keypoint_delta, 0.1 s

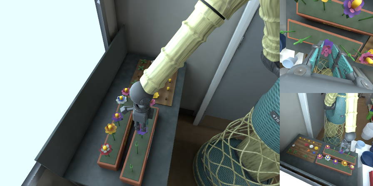R -4 695 377, -1 100 0, 26 0 96, 27. Base. Camera 912, -1 78 63, 100 2 0

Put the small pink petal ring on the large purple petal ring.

R501510500501501504498501496 B500500500
